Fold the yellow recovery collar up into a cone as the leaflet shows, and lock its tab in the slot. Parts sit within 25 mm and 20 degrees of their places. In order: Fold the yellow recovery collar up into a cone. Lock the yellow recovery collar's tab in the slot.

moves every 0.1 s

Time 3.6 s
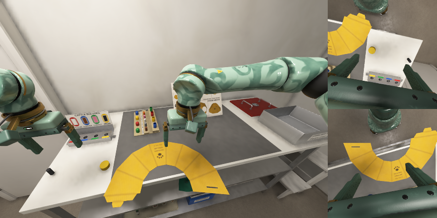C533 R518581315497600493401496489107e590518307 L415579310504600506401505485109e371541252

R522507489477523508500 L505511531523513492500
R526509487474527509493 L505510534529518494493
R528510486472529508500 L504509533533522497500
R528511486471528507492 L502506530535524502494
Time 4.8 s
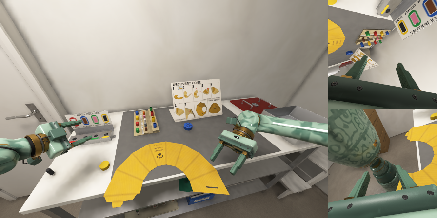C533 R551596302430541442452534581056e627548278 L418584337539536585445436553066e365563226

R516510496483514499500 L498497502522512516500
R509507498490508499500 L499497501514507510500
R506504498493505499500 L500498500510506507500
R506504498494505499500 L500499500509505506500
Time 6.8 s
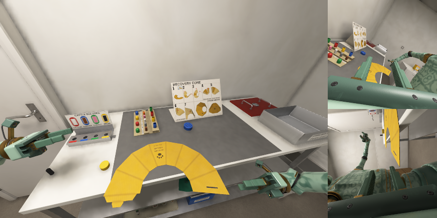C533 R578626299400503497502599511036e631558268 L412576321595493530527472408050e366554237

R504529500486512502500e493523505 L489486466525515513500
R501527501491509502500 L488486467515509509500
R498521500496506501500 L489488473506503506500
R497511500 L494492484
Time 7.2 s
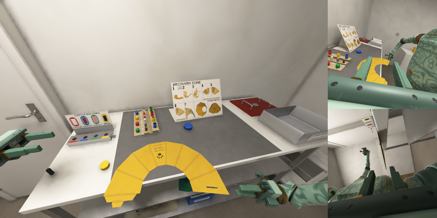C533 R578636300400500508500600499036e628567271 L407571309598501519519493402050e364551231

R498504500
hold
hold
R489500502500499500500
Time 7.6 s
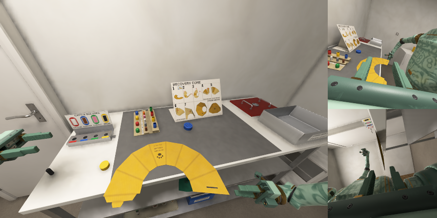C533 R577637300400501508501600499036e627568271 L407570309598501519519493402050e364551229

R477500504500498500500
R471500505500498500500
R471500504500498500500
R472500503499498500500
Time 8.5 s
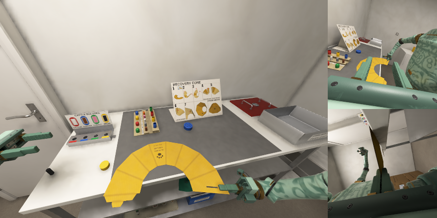C533 R559637302400500503500600498001e625569275 L407570309598500519519493402050e364551229

R500493500503499500500
R501485501505499500500
R500473504510499501500
R499463506514498501500
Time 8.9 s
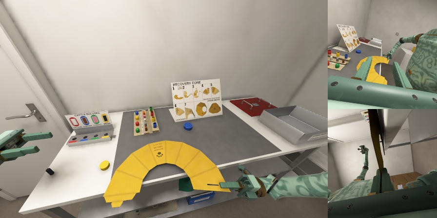C533 R559631303400500502500600507001e627565273 L407570309598500519519493402050e364551229

R496456510519496501500
R493452515522496501500
R489452518524496502500
R487454519524496502500
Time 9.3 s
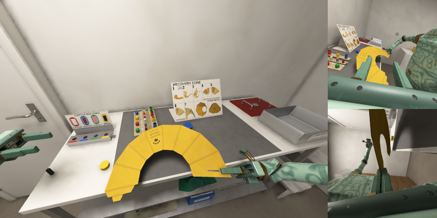C533 R556611309400499496498593537001e632556268 L407570309598500519519493402050e364551229

R485458521524496502500
R484461522524496502500
R482464522525496502500e496494512
R481466523525496502500
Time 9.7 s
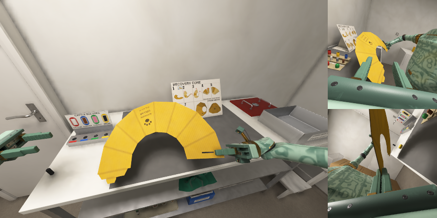C533 R549594318401500490493573568001e631553270 L407570309598500519519493402050e364551229

R481468523524496502500
R481471522524496502500
R482472522524496502500
R482474520524496501500
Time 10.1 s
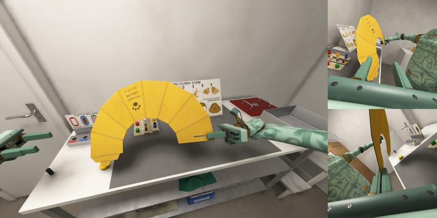C533 R541581328401503484487544589001e628551277 L407570309598500519519493402050e364551229

R483476517524497501500
R486478514523497502500
R491483509519497502500
R495488504513498501500
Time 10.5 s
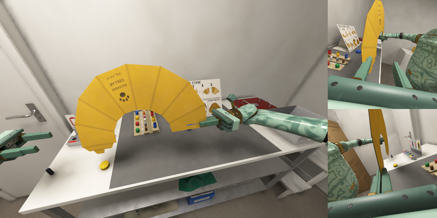C533 R535572334402507480481513597001e624550283 L407570309598500519519493402050e364551229

hold
R500498499502500501500
hold
hold
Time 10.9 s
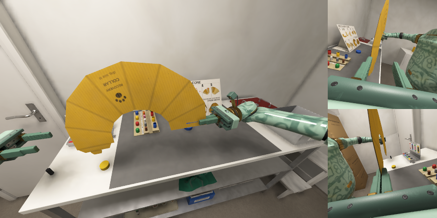C533 R535571334402508480481507598001e624550283 L407570309598500519519493402050e364551229

L503501506500503500500
L507502514499505499500
L511503520499507498500
L514504521499508498500e511504537
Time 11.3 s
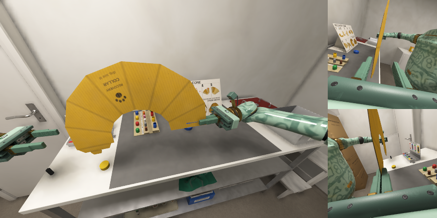C533 R535571334402508480481507598001e624550283 L410571314599499513512492401050e366552238

L519504517499506499500
L525501511499503500490
R500499499 L528500505
L528499502500500500485
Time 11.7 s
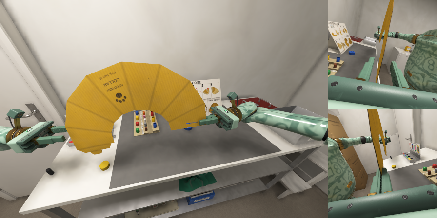C533 R535571334402508480481507598001e624550283 L420572319600498506506490401040e369553246

L522499501
L515500500500500500470
L508500500
hold
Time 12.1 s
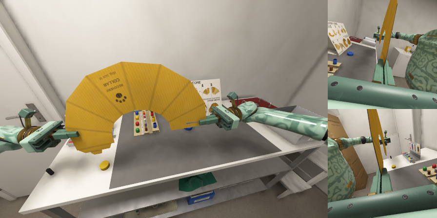C533 R535571334402508480481507598001e624550283 L427572320600498506506490401001e369554246

hold
R499499498497501500500
R500498493485506497500 L502499496500498500500
R500496487472510494500 L502498493500497500500
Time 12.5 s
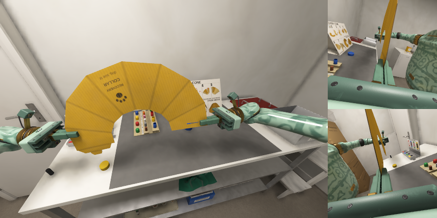C533 R535571333402509484487522597001e626550281 L427572319600498508508490401001e368554245

R499492486469511492500 L502498493500497500500
R498490489471511492500 L502499496499498500500
R497489492472510492500 L502500498499498500500
R497488492471510492500 L502499498499498500500
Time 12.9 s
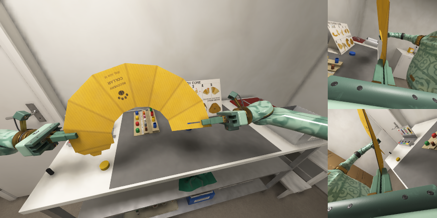C533 R535567329402517494506561579001e630547273 L427572317599499512512489401001e367553242

R495483491468513490500 L502498497499497500500
R493478491463516488500 L502498497498497500500
R491475494461518487500 L501498498498497499500
R489474499461518487500e497485507 L501498500498496499500e498500497
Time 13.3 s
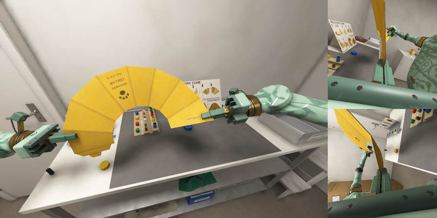C533 R533558326407536504535588533001e632543269 L427572317599499517516486402001e366553239

R488476503464517489500 L500498501498497500500
R488480505469515491500 L500498503498498500500
R491485505477511493500 L500499503498500499500
R495492503488506497500
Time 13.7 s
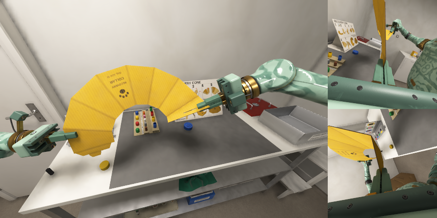C533 R529550328414551504550586490001e629536275 L427571318598499519518483403001e366552238

hold
R500499499 L501499499500500500500
hold
hold
hold
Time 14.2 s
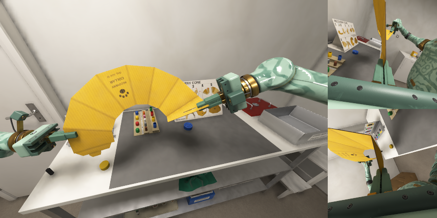C533 R529550328414550504550586488001e628535276 L427571318598500519518483403001e366552238

R504511499515493508500 L500500502
R509522498530487514529 L499500503
R511526500536485516500 L500499503
R509525503538484515500 L501499502500500499500
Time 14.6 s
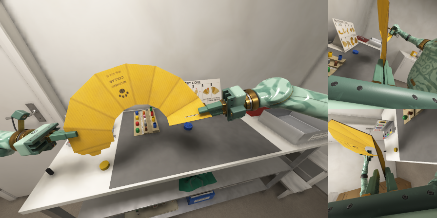C533 R531556328407537505538591519015e631542270 L427571319598500518518483403001e366552239

R506524510540483513500e497518506 L499499502499500500500e501501501
R504521517542481513500e490522521 L499497502499500502500e501494503
R501515523542479512500 L501492503499501504500
R495503527536479508500 L503485505498501507500
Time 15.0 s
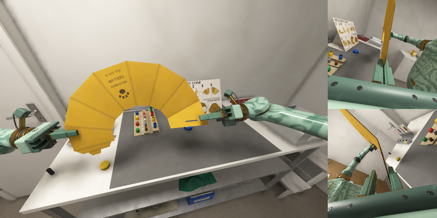C533 R533566335401515493504562578030e628550278 L427570320598502518518482403001e366551241

R490491525531480502500 L504480506497502510500
R487483517527484499500 L505476506497503512500
R487480510523489497500 L506476506497502512500
R489480504517493495500 L508478505498502511500
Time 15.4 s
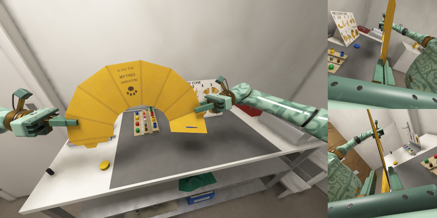C533 R529561342405520477483530594030e617551292 L429562323597518514517481403001e367544243

R492483501510497495500 L507483504498502509500
R494489500504499497500 L504489504499501506500
R496495500501499498470 L502494502
L501498500500500500500
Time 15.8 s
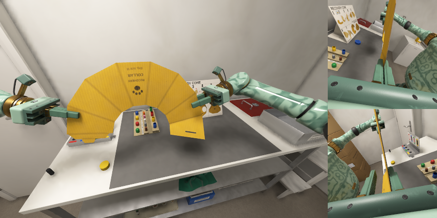C533 R526555343408529475480518596028e614548295 L431556325595530512518481404001e368540247

hold
hold
R501499498495504499500
R501498494486511496500 L500500500
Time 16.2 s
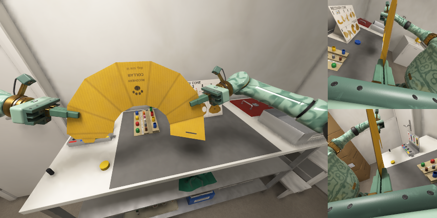C533 R526556343407529476482521596001e615548295 L431556325595529512518480404001e369540247

R501495491477518492500 L499500500
R500492488471522489500 L500500500
R499492489466525488500e515484482 L500500501
R498493492462526489500e510483487 L499500501
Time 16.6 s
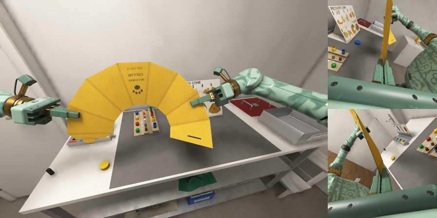C533 R525553339408537492516558580001e622543287 L431556325595529511518480404001e369540247

R498494495460526490500 L499500501
R497494497460526490500 L500500501500499500500
R497494498464524491500 L500500501
R497495499471519493500
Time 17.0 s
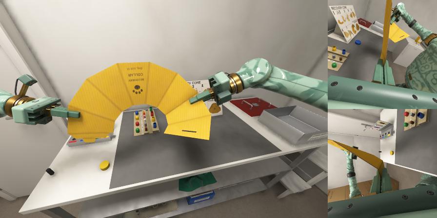C533 R524551338413550501548584526001e622537286 L431557326595529512518480404001e369540247

R499498501485509497500 L500500501500500500500
R502504503505494504500 L500501501
R504508506523483509529
R504509507533476512500 L500500501
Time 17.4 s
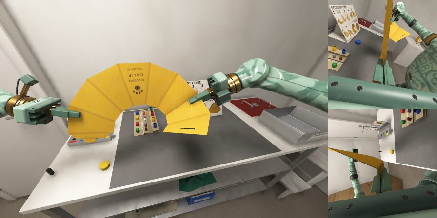C533 R525552339412547499545584530002e622539287 L431557326595529511518480404001e369540248

R503507510537473513500 L500498501500500500500
R500506514538471513500 L501496501499500502500
R496501515537471511500e476506527 L504492503499501505500
R491493514535472506500 L507487505498502508500
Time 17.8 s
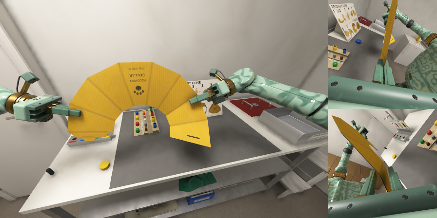C533 R525554345408535483506558582029e616544294 L431555327594533511518480404001e370539249

R488486509532476501500 L510483506498502509500
R488483501527482498500 L511482505498502510500
R490484497519488497500 L510485504498502509500e511479513
R494489498510494497500 L507490503499501505500
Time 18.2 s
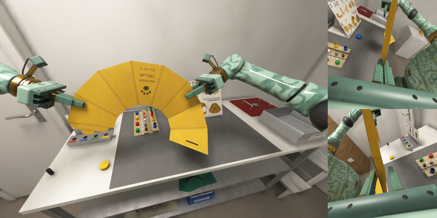C533 R520548346415545473481522596029e606539302 L435549330589546506518479404001e374531255

R497496500503498498470 L503495502500500502500
R498499500500500499500
hold
R501499499
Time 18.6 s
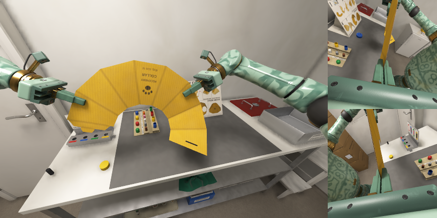C533 R519547347416547472480520596001e605538303 L436547330588548506518479404001e375529256

R502498495497506499500
R502497486492517496500 L500500500
R502494477486527493500e533492471 L499500500
R501492472480534492500e532486468 L500500499500500499500
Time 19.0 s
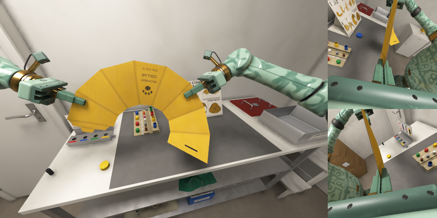C533 R519546341415550486503531595001e613537296 L436548331588548506518479404001e375529256

R499491474475537491500
R497493483469538492500
R496495492464538494500 L499501502
R496495497463536495500
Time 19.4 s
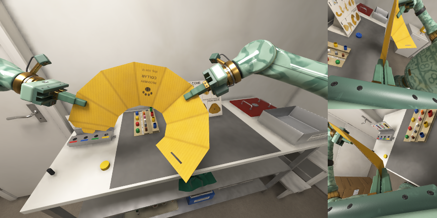C533 R518544334421560509554562557001e619531289 L436549331588547506518479404001e375530257

R496495498467532496500 L500500501
R497496498480519498500
hold
hold
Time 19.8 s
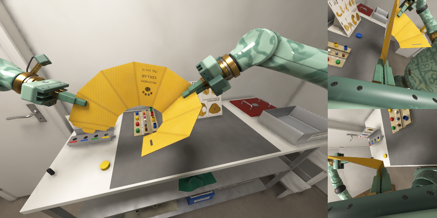C533 R517543334427567513568571517001e617527290 L436549331588547506518478404001e375530257

hold
hold
hold
R500499498
R500499498
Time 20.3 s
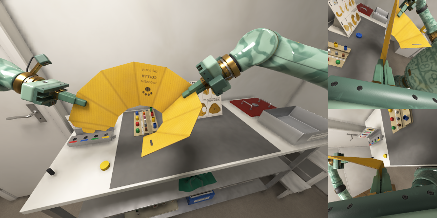C533 R517543334427567513568571518001e617527290 L436549331588547505517478404001e375530257

hold
hold
R500505506506490503500 L499502502501499501500
R500511514514479506529 L498505503501499502500
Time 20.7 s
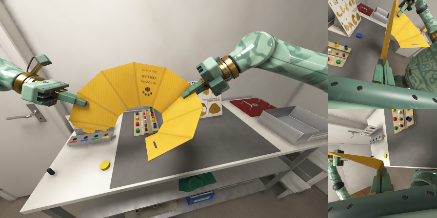C533 R517544336424565510564571529001e617528290 L436550332588548506518479404001e375530257

R502513519520470508500 L499505503
R503510520524465510500 L500502502
R500507521526462510500e482513520 L501498501500500502500
R496504522526461510500e470506528 L504495501499500504500
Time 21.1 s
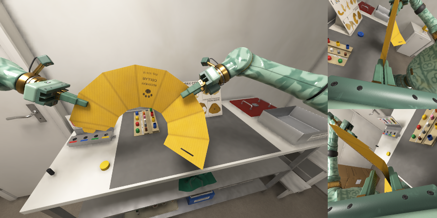C533 R517548344416554488527559576029e612535296 L436550333586550506519480404001e376529258

R491497519526463507500 L508490503499501506500
R488490513526467503500 L512487506498502509500
R487484504525473499500 L514483506498502510500
R488485497521481496500 L515486503498502509500
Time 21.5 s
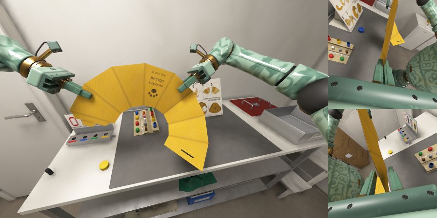C533 R513543348425559471485528595029e597530306 L441543334579561503519479404001e381522262

R491489496512490496500 L510490502499502506500
R495494498505496497470 L505496502499501504500
R498498500
L501499500
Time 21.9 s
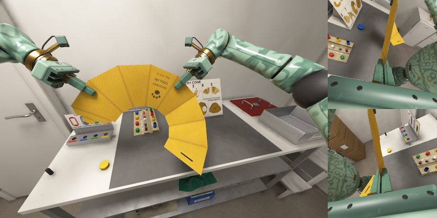C533 R511540348429564471480521596001e593526308 L443542335576565500519479404001e385518265

hold
R500499497499502500500
R502498488497512498500
R503496477496523495500 L500500500501499499500
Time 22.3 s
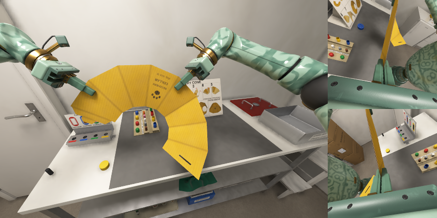C533 R511540345427565479493523597001e597526306 L443542335576565500518478404001e386518265

R503493468494533494500
R501493465491538494500 L500499498
R498494473484540495500
R496496485476541496500e507482488 L499501501501499499500
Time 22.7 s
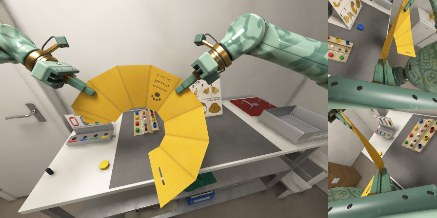C533 R511538333430571509547537580001e610523296 L443542335576565500518479404001e385519266

R495497493473540497500
R495496495473538498500
R496497496477532499500
R497497498484521499500
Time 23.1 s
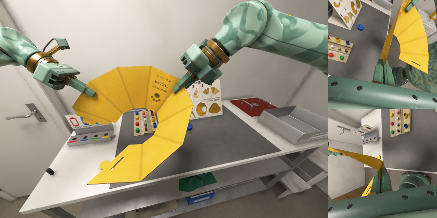C533 R509538332440578517579554531001e607516295 L443543336576565500518479404001e385519266

R500500506494500501500
R503503514504478504529
R505506520511464506500 L500500501
R505507523515458508500
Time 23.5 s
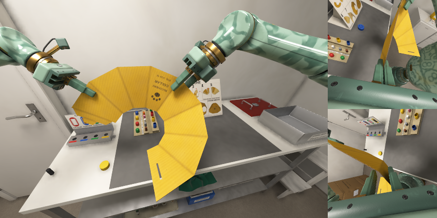C533 R510539338433574502561553559029e605520298 L442543336576565501519479404001e385519265

R500505526516456509500 L502498501501500501500
R495503526516456509500 L505495501500501503500
R489499521517458506500 L510492503498501506500
R484494513518462503500 L515489505498502509500
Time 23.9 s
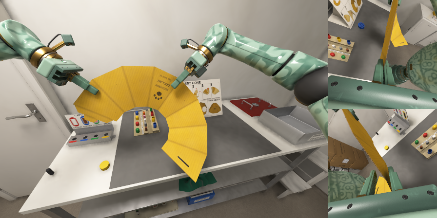C533 R508540348433569475506539592029e592524307 L446541337572570499519479404001e388517267

R482489503518470499500 L517488505498502511500
R484488496517478497500 L517489504498502510500
R489491495511487497500 L513492502499502507500
R494495497504495498470 L507496501499501504500
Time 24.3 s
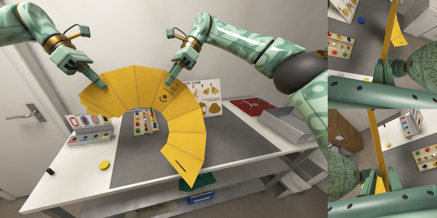C533 R502536348443577471480522596029e578518311 L452537339562578495518480404001e398510273

R497498500501500499500
L500499500
hold
hold
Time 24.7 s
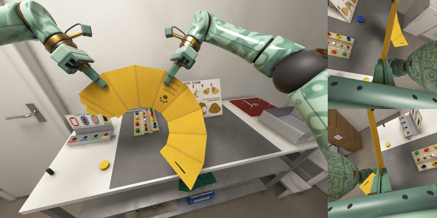C533 R501536348443577472481521596001e577517311 L452537339562579494518479404001e400510274

hold
hold
R501500500495509497500 L500500500495490501500
R501500500489520493500 L500500501489479502500
R499499500484531489500 L501499501483469503500
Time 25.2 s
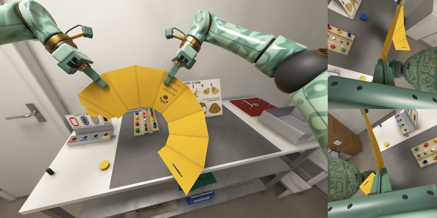C533 R501536348443578474495529596001e578517310 L452537339561579497532472410001e399509273

R498498500481538486500e501488495 L502497502479463505500
R497497500483536486500 L503497502481465506500
R496497499487529488500 L504497502485471505500
R495498499488526489500 L504497502486474505500e513485499
